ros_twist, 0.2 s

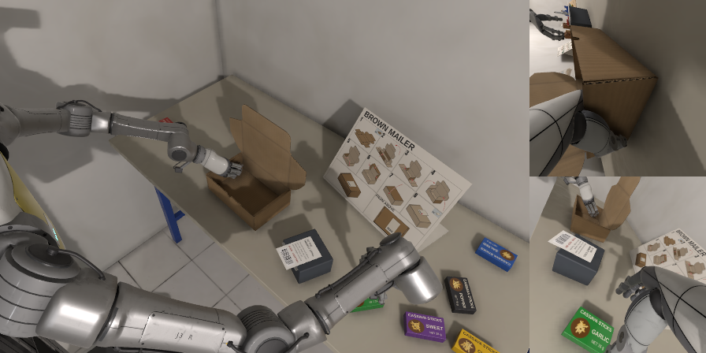R 703 -460 971, 0 1 -100, 53 85 0, 96, tips 10 -4 134, 25 106 136, 7 109 135, -11 110 131. L 717 199 879, 73 23 -64, -20 97 12, 9, tips 18 -48 134, 24 -74 135, 6 -73 135, -11 -72 131. Base. Camera 192 -644 1890, 43 53 -73, 77 -64 -1

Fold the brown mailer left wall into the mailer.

right_twist: {linear: {x: -0.016, y: 0.015, z: -0.130}, angular: {x: -0.03, y: 0.00, z: 0.02}}
right_gripper: {position: 0.090}
right_thumb: {thumb_x: 0.004, thumb_y: 0.009, thumb_z: 0.000}
right_index: {index_x: 0.000, index_y: -0.009, index_z: -0.002}
right_middle: {middle_x: 0.000, middle_y: -0.015, middle_z: 0.000}
right_ring: {ring_x: 0.000, ring_y: -0.015, ring_z: 0.000}
left_twist: {linear: {x: 0.000, y: 0.000, z: 0.005}, angular: {x: 0.00, y: 0.00, z: 0.00}}
left_gripper: {position: 0.010}
left_thumb: {thumb_x: 0.000, thumb_y: 0.005, thumb_z: 0.000}
left_index: {index_x: -0.004, index_y: -0.011, index_z: 0.000}
left_middle: {middle_x: 0.000, middle_y: -0.005, middle_z: 0.000}
left_ring: {ring_x: -0.001, ring_y: -0.006, ring_z: 0.001}
cmd_vel: {linear: {x: 0.000, y: 0.000}, angular: {z: 0.00}}
